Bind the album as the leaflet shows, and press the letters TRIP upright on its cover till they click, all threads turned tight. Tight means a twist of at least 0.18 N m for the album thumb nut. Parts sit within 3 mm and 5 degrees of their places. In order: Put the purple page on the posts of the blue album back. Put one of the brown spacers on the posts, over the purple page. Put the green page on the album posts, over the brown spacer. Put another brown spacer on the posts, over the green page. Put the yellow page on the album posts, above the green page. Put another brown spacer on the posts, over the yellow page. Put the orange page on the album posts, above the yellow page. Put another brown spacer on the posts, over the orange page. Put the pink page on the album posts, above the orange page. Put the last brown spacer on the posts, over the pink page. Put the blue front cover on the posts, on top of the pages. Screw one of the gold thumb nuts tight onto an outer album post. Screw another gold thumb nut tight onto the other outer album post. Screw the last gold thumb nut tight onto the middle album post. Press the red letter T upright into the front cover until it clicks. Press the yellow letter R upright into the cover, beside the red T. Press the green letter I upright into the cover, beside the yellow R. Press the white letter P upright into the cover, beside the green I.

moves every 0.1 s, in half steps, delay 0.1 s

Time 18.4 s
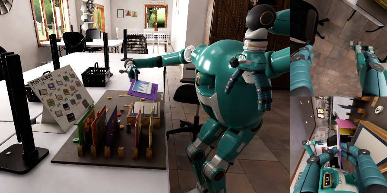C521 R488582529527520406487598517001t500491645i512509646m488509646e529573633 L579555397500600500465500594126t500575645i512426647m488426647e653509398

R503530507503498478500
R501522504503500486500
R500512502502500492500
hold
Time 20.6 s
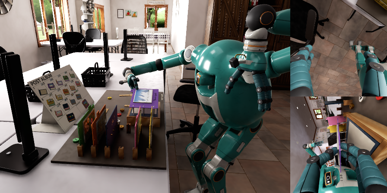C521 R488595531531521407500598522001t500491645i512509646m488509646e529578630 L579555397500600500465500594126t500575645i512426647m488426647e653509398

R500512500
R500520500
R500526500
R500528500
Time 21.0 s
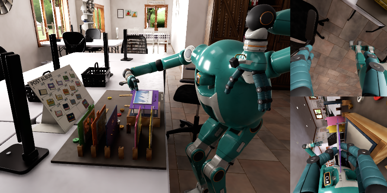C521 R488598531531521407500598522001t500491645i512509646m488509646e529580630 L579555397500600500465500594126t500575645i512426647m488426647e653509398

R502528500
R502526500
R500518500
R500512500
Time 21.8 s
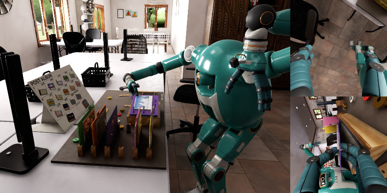C521 R488605531531521407500598522001t500491645i512509646m488509646e530583628 L579555397500600500465500594126t500575645i512426647m488426647e653509398

R500500502t500501500i500499500m500499500
Rt500499500i500501500m500501500
Rt500498500i500503500m500503500
Rt500497499i500504499m500503499
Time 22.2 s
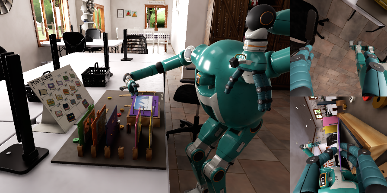C521 R488605531531521407500598522006t500488646i512511646m488512647e530583628 L579555397500600500465500594126t500575645i512426647m488426647e653509398

Rt500492499i500508499m500508499
Rt500486500i500514500m500514499
Ri500512501m500513500
Rm500511500
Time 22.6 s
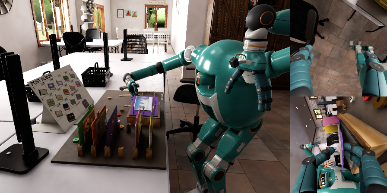C521 R488605531531520407500598522029t500477645i512522646m488523646e530583628 L579555397500600500465500594126t500575645i512426647m488426647e653509398

Rm500505500
R500502502i500504500m500501500
R499502506m500499500
R498502510i500504500m500498500
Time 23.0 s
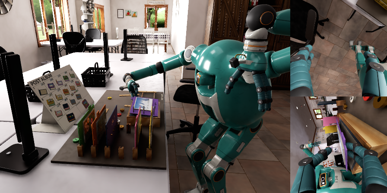C521 R488605531531521407500598522035t500474645i512524646m488527646e530583629 L579555397500600500465500594126t500575645i512426647m488426647e653509398

R497502514
R496502518i500504500
R495502521i500505501
R495502521
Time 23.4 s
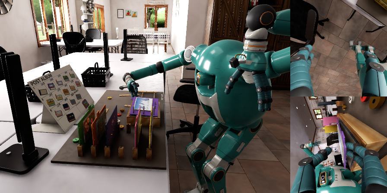C521 R487605535531521407500598522035t500474645i512525646m488526646e531582630 L579555397500600500465500594126t500575645i512426647m488426647e653509398

R495500521
R495500521
R495496521
R494488525502500500500i500499500
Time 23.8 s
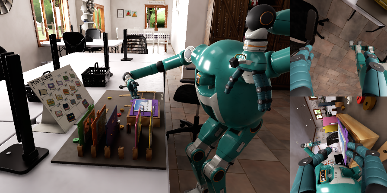C521 R486605539531521407500598522037t500474645i512530647m488526646e532581631 L579555397500600500465500594126t500575645i512426647m488426647e653509398

R495480530504500501500i500497499
R494480538510500502500i500496499
R489484549521500507500
R484494562535500510500i500498500e500420529
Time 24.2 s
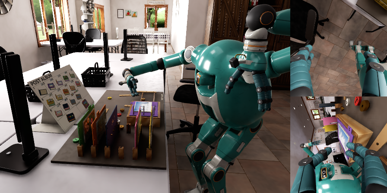C521 R485601548530529409498595530035t500474645i512526646m488526646e532573635 L579555397500600500465500594126t500575645i512426647m488426647e653509398

R482506572546502512500
R480516578554502514500
R480522580560502516500
R480524580562502516500
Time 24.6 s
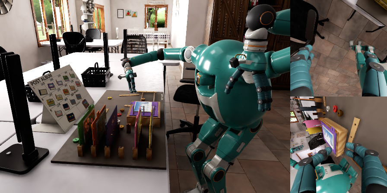C521 R480605565524564427490576564035t500474645i512526646m488526646e532554640 L579555397500600500465500594126t500575645i512426647m488426647e653509398

R478524579560504516500
R478526579560504516500
R480526578560504518500
R481526576560504518500
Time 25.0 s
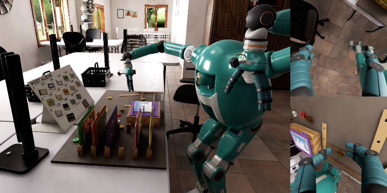C521 R475611583512592462485540591034t500474645i512525646m488526646e532542640 L579555397500600500465500594126t500575645i512426647m488426647e653509398

R482528572556504517500
R484528560546504514500
R488528546536502512500
R491524529523502507500
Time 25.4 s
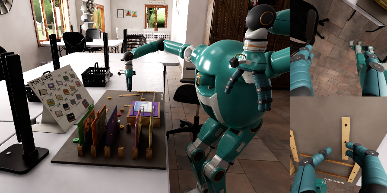C521 R472617597501600495485505599034t500474645i512525646m488526646e532541639 L579555397500600500465500594126t500575645i512426647m488426647e653509398

R497520512511502505500
R499512504
hold
hold
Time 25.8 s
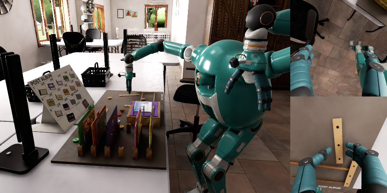C521 R471619599499600500486499599034t500474645i512525646m488526646e531542639 L579555397500600500465500594126t500575645i512426647m488426647e653509398

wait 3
R500502500
R500504500
R500506500500498498500
R500510502
R500510502
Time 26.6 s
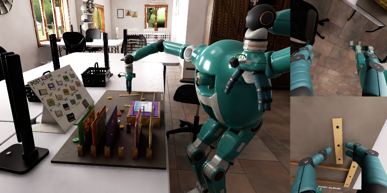C521 R471620599500600500485500599034t500474645i512525646m488526646e531543639 L579555397500600500465500594126t500575645i512426647m488426647e653509398

R500510502
R500510500498500500500
R500512500
R500512500500500500500
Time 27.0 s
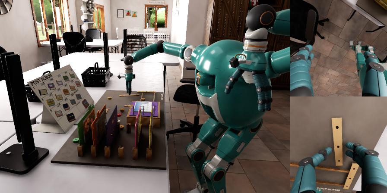C521 R471623599500600500485500599034t500474645i512525646m488526646e531545639 L579555397500600500465500594126t500575645i512426647m488426647e653509398

R500512500
R500510500
R500510500
R500510500
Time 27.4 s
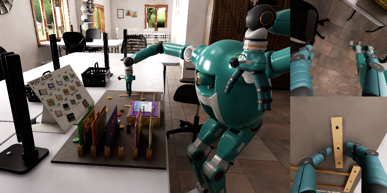C521 R471625599500600500485500599034t500474645i512525646m488526646e530546639 L579555397500600500465500594126t500575645i512426647m488426647e653509398

R500508500
R500500500
hold
hold
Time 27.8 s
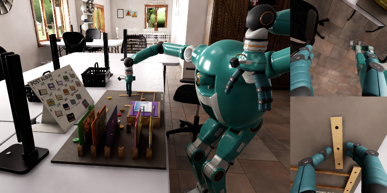C521 R471626599500600500485500599034t500474645i512525646m488525646e530546639 L579556397501600500465500594126t500575645i512426647m488426647e653509398

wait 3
R500500498t500505500i500496500m500496500
R500502498
Ri500495500
Rt500505500i500495500m500496500
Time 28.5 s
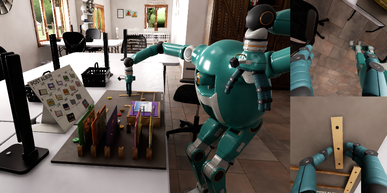C521 R471626599500600500485500599028t500478645i512524646m488522646e530546639 L579555397500600500465500594126t500575645i512426647m488426647e653509398

Rt500504500m500496500
Rt500504500i500495500
Rt500504500i500494499m500496500
Rt500504500i500494499m500496500
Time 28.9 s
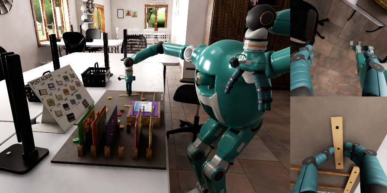C521 R471625599500600500485500599021t500482645i512523647m488518646e530546639 L579555397500600500465500594126t500575645i512426647m488426647e653509398

Rt500505500
Rt500499500i500495500m500501500
Rt500503499i500499500m500498499
Rt500505498i500497499m500495499
Rt500506498
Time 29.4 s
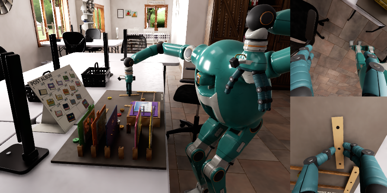C521 R471626599500600500485500599015t500486645i512518646m488517647e530546639 L579555397500600500465500594126t500575645i512426647m488426647e653509398

R500504500i500497499m500495499
hold
Ri500497499
R500502500
R500500500
hold
R500500500
R500498500i500497499
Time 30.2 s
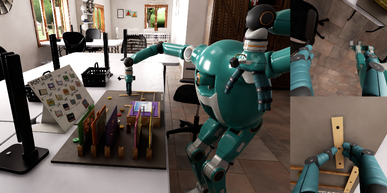C521 R471625599500600500485500599010t500489644i512516646m488516646e530546639 L579555397500600500465500594126t500575645i512426647m488426647e653509398

Rt500502499m500496499
R500498500t500503499i500497499
R500496500m500496499
R500494500t500504499i500497500
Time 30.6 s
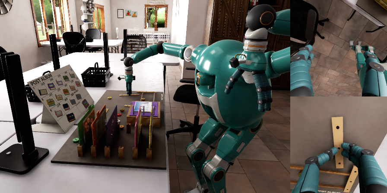C521 R471625599500600500485500599008t500489644i512514645m488514646e531546639 L579555397500600500465500594126t500575645i512426647m488426647e653509398

R500492500t500505498i500497499m500495498
R501488494t500506498i500496499
R503482486t500507497m500494498
R507476471500502500500t500508497i500495499
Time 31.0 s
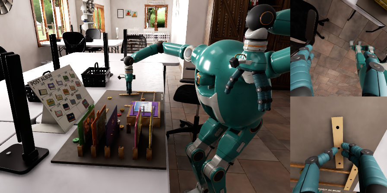C521 R471622598500600500485500599007t500489644i512514645m488514646e531544639 L579555397500600500465500594126t500575645i512426647m488426647e653509398

R513472450500504500500t500508496i500494498m500493497
R518472428500504500500t500509496m500492497
R522474413500504498500t500510495i500493497
R523476405500506498500i500492497m500491497
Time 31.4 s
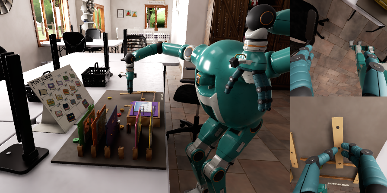C521 R475616583500600500488500599007t500490644i512514646m488514646e527548636 L579555397500600500465500594126t500575645i512426647m488426647e653509398

R526476401500506500500
R526474401500506500500
R524474401
R524476401500504498500
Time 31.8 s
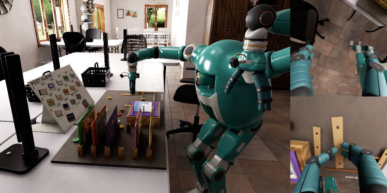C521 R480611562500600500492500600007t500490644i512514646m488514646e517556627 L579555397501600500465500594126t500575645i512426647m488426647e653509398

R524476401500506500500
R526476403500506500500
R526474401498506500500e454510422
R524476401498506500500e454490420
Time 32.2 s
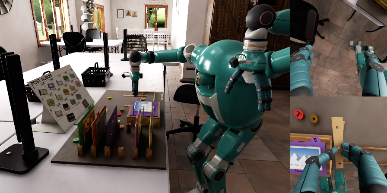C521 R486605541500600500497500600007t500490644i512514646m488514646e507561611 L579555397501600500465500594126t500575645i512426647m488426647e653509398

R524474401500506500500e457474419
R526476401500506498500e462470416
R526474401500506500500e466468412
R526476403500504500500e474478408
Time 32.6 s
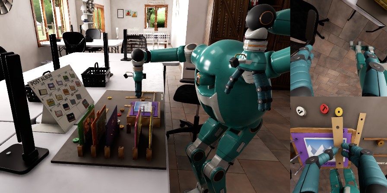C521 R491600519500600500501500600007t500490644i512514646m488514646e499555592 L579556397501600500465500594126t500575645i512426647m488426647e653509398

R524474403498504500500e480470407
R524476403498506500500e486470407
R525480409500506500500
R522486421500504500500
